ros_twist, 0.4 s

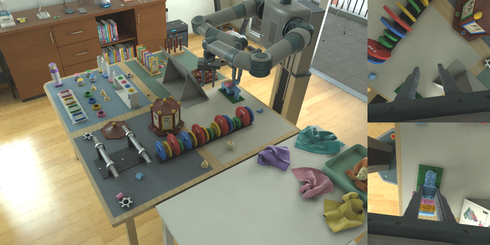R 329 22 915, 0 -1 -100, 98 18 0, 31. L 579 150 1012, -1 0 -100, 91 -42 -1, 48. Base. Camera 1175 1615 2024, -22 -74 -64, -96 29 0

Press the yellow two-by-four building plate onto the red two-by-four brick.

right_twist: {linear: {x: 0.001, y: -0.001, z: -0.002}, angular: {x: 0.00, y: 0.00, z: 0.00}}
right_gripper: {position: 0.000}
left_twist: {linear: {x: -0.001, y: -0.002, z: 0.000}, angular: {x: 0.00, y: 0.00, z: 0.00}}
left_gripper: {position: 0.048}
cmd_vel: {linear: {x: 0.000, y: 0.000}, angular: {z: 0.000}}
